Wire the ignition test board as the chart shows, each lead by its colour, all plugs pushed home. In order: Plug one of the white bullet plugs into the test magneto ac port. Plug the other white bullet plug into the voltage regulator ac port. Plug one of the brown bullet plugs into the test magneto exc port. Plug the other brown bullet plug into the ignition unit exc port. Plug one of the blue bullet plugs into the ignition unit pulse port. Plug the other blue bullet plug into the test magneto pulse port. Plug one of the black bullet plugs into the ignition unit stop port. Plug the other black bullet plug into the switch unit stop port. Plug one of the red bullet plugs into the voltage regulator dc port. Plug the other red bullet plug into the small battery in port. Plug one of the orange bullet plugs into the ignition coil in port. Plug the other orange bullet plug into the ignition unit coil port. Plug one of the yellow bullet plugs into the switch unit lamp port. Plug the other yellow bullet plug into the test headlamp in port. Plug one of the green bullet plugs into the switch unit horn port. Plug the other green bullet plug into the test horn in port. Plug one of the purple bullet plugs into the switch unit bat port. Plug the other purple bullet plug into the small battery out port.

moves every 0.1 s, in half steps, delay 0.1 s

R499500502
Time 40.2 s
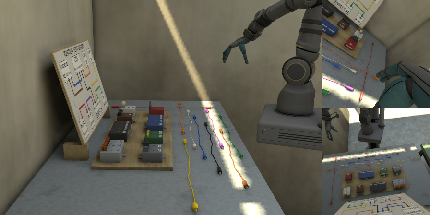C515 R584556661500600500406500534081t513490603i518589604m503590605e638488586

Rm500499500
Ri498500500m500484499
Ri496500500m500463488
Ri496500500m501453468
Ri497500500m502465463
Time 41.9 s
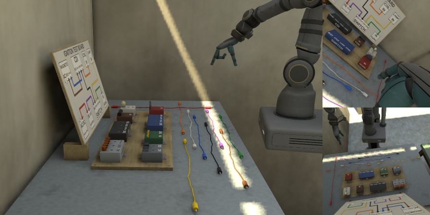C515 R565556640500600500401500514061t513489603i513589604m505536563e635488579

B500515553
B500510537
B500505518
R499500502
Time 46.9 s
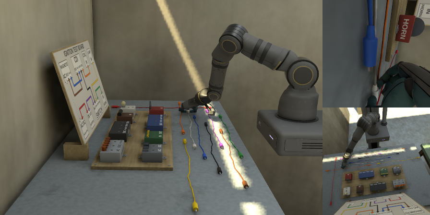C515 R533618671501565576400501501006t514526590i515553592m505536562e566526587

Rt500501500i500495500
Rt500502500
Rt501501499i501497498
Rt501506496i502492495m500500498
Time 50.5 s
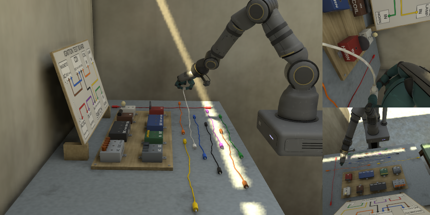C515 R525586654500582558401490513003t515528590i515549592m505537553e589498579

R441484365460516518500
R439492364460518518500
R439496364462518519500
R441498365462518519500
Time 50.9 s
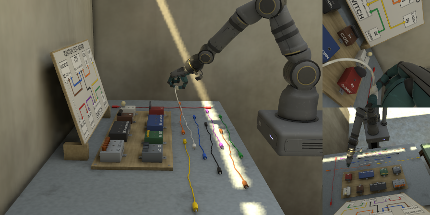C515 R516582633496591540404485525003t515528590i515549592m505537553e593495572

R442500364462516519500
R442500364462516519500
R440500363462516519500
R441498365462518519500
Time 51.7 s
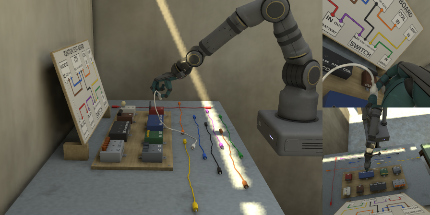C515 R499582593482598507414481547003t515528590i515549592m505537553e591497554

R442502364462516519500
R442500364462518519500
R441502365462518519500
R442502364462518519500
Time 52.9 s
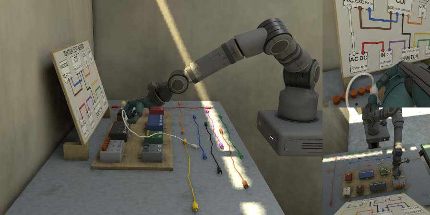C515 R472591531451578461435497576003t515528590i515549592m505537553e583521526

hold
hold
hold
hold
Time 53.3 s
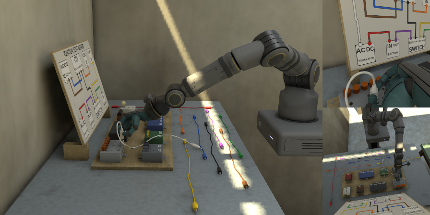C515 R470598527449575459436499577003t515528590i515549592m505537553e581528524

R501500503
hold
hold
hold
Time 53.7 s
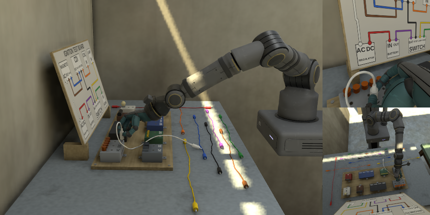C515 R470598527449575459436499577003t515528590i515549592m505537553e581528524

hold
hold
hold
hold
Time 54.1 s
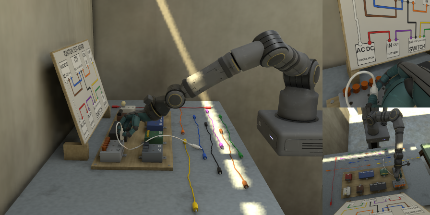C515 R470599527449575459436499577003t515528590i515549592m505537553e581528524

hold
hold
hold
R482500487
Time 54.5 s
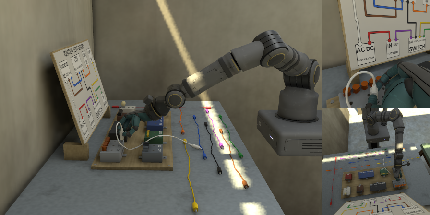C515 R470599527449575459436499577003t515528590i515549592m505537553e581528524

R469502471
R457506456
R458510454
R469514464
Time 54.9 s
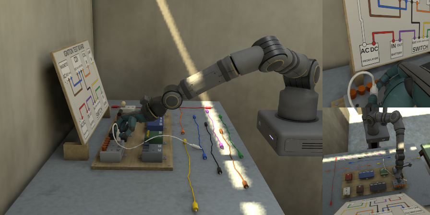C515 R466599524449575459436499577003t515528590i515549592m505537553e580533522

R482518477
R492518490
R497514498
R499510502
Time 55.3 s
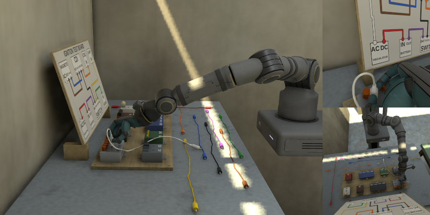C515 R462601519449575459436499577003t515528590i515549592m505537553e578541521

hold
R501504503
hold
R499502502
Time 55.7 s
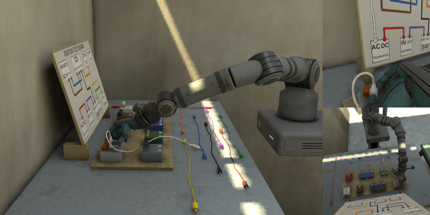C515 R462603519449575459436499577003t515528590i515549592m505537553e578542521

hold
hold
hold
Rt503521487i505480485m500501500
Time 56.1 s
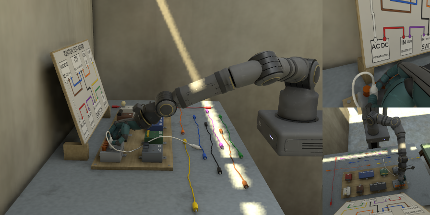C515 R462603519449575459436499577003t515528590i515549592m505537553e578542521

Rt503522485i505479483
R499502502t503524484i505478482
R499506502
R499508502
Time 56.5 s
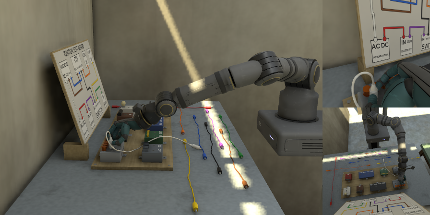C515 R462603519449575459436499577003t515528590i516548592m505538553e578542521

R499510502i505477482
R499510502
R499512502
hold
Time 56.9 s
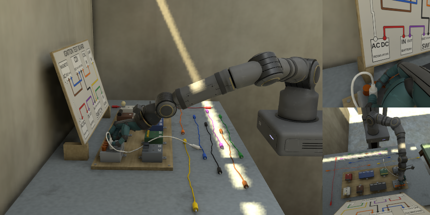C515 R462603519449575459436499577003t515528591i516548592m505538553e578543521

R500510500
hold
hold
R499504502t502519489i504482487
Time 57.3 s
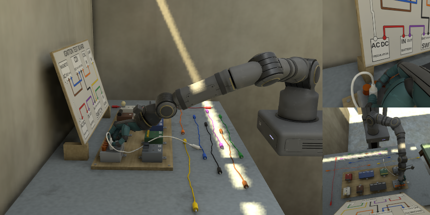C515 R462604519449575459436499577003t515528591i516548592m505538553e578543521

R499500502t500507497i501493497
R499498502t500499500i500501500
R499496502t500498500
R499492502507496493500t500498500i500502500
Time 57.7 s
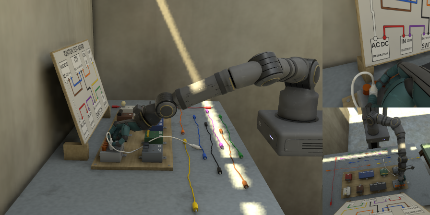C515 R462604519449575459436499577004t515527591i515549592m505538553e578543521

R499490502514490485500t500497500i500503500
R497486501522486476500t500496500i499506500m500500501
R497484501524484473500t500497500i499505499m500499504
R498482503525484471500t499500500m500498506
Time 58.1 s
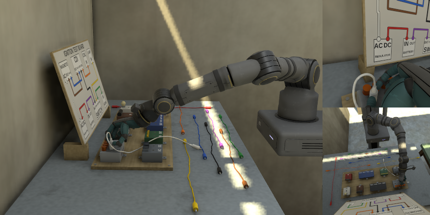C515 R462603519457582462433498574010t515523591i515554592m505538553e577542522

R499482502525484471500t500501500i500500499m500499506
R498482503525484471500m500500505
R499482502524484473500t500501500
R501486503517488480500m500500502
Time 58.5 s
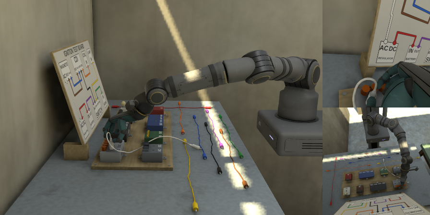C515 R462601519473592471427499568010t515524591i515555591m505536561e573542527

R501490503512494489500
Rm500500501
hold
hold
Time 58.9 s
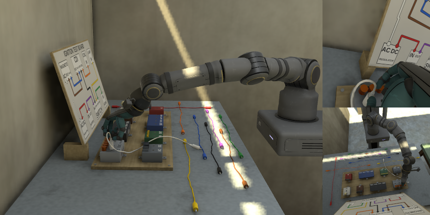C515 R463599519480595477424500565009t514524591i515555591m505536562e570543530

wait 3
R500500500t500504500i500495500
R498500499
Rt500504500i500495500
Ri501495500
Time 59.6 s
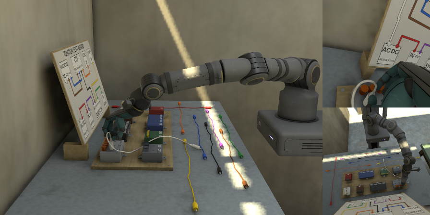C515 R463599519480595477424500565004t515527591i515551592m505536562e570544530

Ri501495500
Rt500502500i501495500
R501500503t500503500i500495500
R502500504t500504500i500498500
R502502504t501505497i501495497
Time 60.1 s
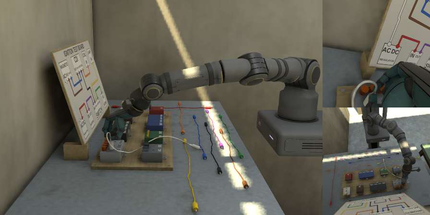C515 R462599519480595477424500565000t515530591i516545592m505536562e570544530

R502506504t502514491i503486490m500500498
R501508503t504522484i505479483m500500497
R501510503t504524482i505478481
R502512501m500500497
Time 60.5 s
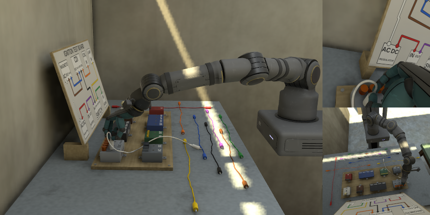C515 R463600519480595477424500565000t515530591i516545592m505537560e570544530

R502516501
R500518500m500500497
R499518502
R499518502
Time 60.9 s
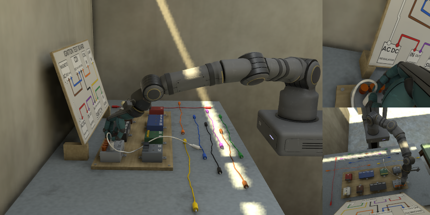C515 R463600519479595477424500565000t515530591i516545592m505537558e570544530

R499518502m500500498
hold
R499518502499500497500
Rm500501498
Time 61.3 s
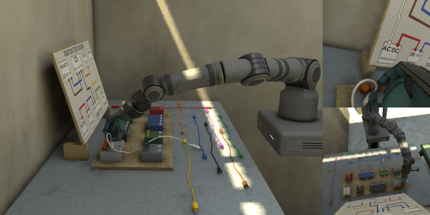C515 R463601519479595476424499565000t515530591i516545592m505537555e570544530

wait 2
R499514502t503522484i505480483
R499508502500500500500t501512492i502491492m500499504
R499504502t499498498i499506498m500500505
R501498503t499491501i498512500m500498505
R504490509t499490502i498513501m500498504
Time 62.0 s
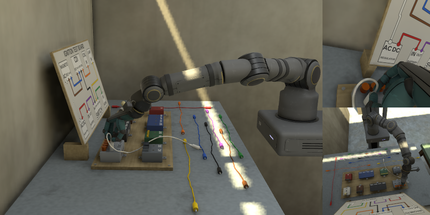C515 R463601519480595476424500565000t515530590i516546590m505537556e570544530

R510480514t500492501i499508501m500499503
R521468523t500498500i500502501m500501504
R532454528499502497500i500499500
R543434532498510489500
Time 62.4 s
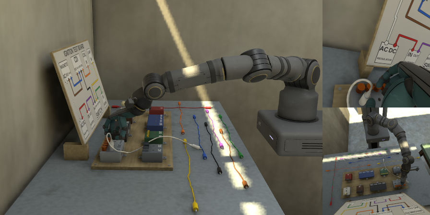C515 R464598521479595476424500565013t514521591i514558592m505536562e572541529

R553420532496520481500
R564422534495528471500
R574436537494534465500
R581454540494538461500
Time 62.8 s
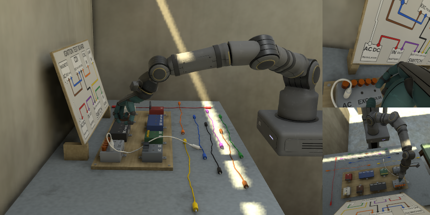C515 R471589525484596476429506570012t514522591i514557591m505536563e576531527

R589468542495538459500
R593478545497538460500
R594486546498538458500
R595492544498538458500
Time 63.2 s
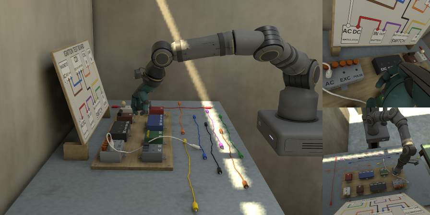C515 R486583532501597474449522583012t514522591i514557591m505536563e579525528

R595496544501538458500
R596500547502536456500
R594502546503536457500e506494499
R594508546505534456500
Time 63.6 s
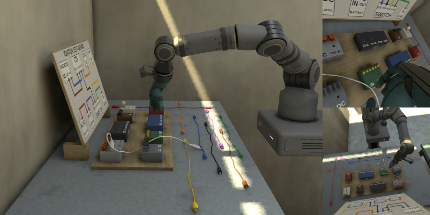C515 R501582538516595473471531591012t514522591i514557591m505536563e581521528

R594514543506534457500
R594524543509532456500
R590534541512530455500
R582548538515528455500
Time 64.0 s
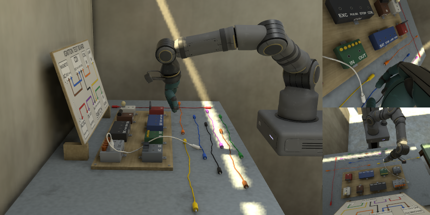C515 R515584545532590471495532595012t514522591i514557591m505536563e582520528

R571562533517528454500
R556578528519526455500
R543590522522522455500
R531600515523518460500
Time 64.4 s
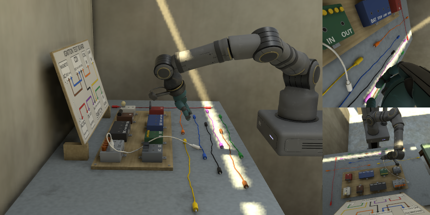C515 R526592549546585473513524596012t514522591i514557591m505536563e579525528

R523600512521512466500
R516586508516508479500
R510562506508504488500
R507536504
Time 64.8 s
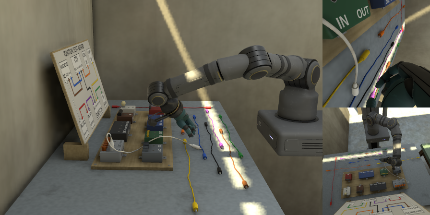C515 R531608551560577478524508597012t514522591i514557591m505536563e572539529

R503518502
hold
hold
hold
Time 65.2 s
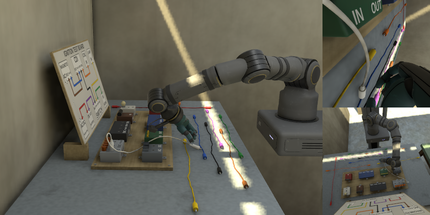C515 R531611551561576479525507597012t514522591i514557591m505536563e571542530

hold
R502500501502496508500
R504504498504492519500e528484468
R505504496505488529500
R507506497508484536500
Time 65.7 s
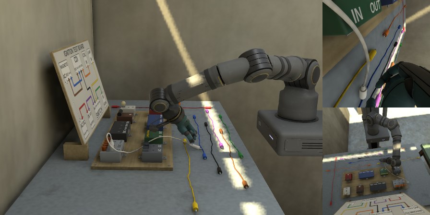C515 R531611551558579481522507597012t514522591i514557591m505536563e572541528

R506504499509482539500
R504506500507482538500
R503510499507486530500
R502514501505490522500
